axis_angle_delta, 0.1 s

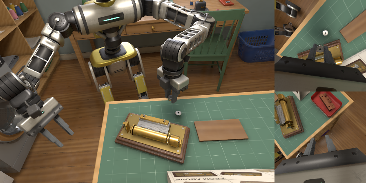R 530 -299 961, 38 32 -87, 65 -76 0, 35. L 493 98 922, -1 0 -100, 97 23 -1, 24. Base. Camera 890 -144 1413, -69 19 -70, 36 93 -10

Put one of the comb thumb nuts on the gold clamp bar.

right position: 0.0 0.0 0.0; rotation: 0.90 -0.16 0.40 0.1
left position: 3.6 -3.3 0.6; rotation: -0.03 -0.07 1.00 7.7; gripper: 1.3
base: 0.0 0.0 0.0
